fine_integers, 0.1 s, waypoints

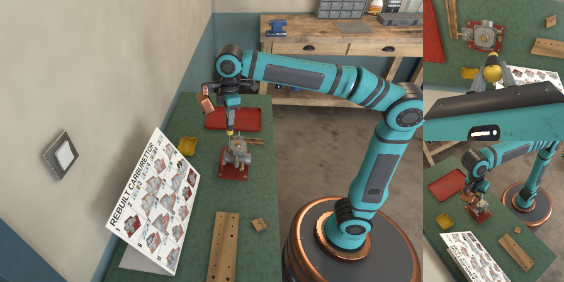R 615 122 290, 0 0 -100, -60 80 0, 31. Camera 338 846 871, 33 -67 -66, -91 -41 -4
61498,12186,28964,-9952,29773,25,3093

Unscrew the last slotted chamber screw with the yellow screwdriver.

61525,12101,29039,-1305,31378,10,2164
